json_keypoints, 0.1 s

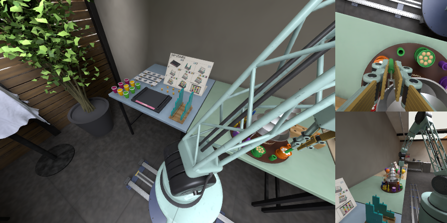R -388 -399 934, -1 -1 -100, 99 12 -1, 11. Base. Camera 21 141 1443, 35 -59 -73, -86 -51 0
{"arm": {"points": [-387.2, -397.6, 1054.4, -403.9, -401.0, 934.6, -373.0, -397.4, 934.3]}, "base": [0.0, 0.0, 0.000]}

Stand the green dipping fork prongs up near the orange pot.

{"arm": {"points": [-366.5, -381.8, 1032.4, -376.5, -383.1, 912.4, -356.4, -379.9, 912.4]}}
